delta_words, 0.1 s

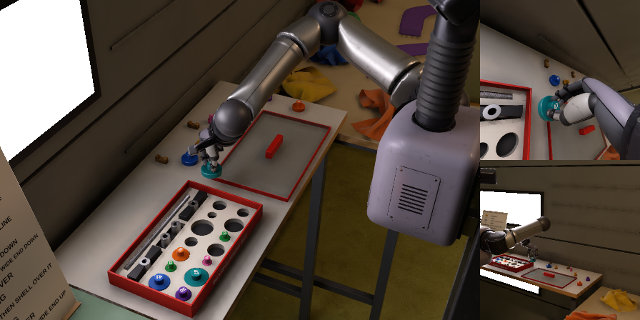R -61 834 1063, 0 100 0, -40 0 92, 14, tips 13 24 104, 20 50 105, 5 51 105, -8 35 49. Base. Camera 914, 0 61 79, 100 0 0

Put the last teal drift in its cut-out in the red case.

R left 7 down 1 near 69 tipaway 0 close 13t500507498i500498499m500496498r500500500 B500500500
